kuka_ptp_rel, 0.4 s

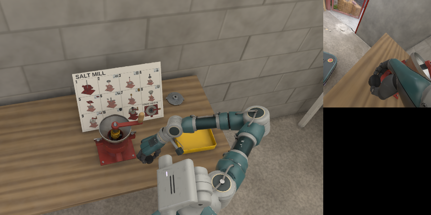R joints 88 74 -112 120 100 -37 -39, 402 -174 855, 1 0 -100, 29 96 0, 31, tips 14 22 124, 23 68 125, 6 69 125, -10 43 56, -22 42 51. Torso joints 679. Base. Camera -87 302 2153, 42 -43 -80, -61 -78 10

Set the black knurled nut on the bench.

PTP_REL {A1 -4.46, A2 -0.59, A3 -5.19, A4 -0.59, A5 -11.80, A6 9.53, A7 9.65}
GRIP(16.4)
SET_torso({t1 -2.4})
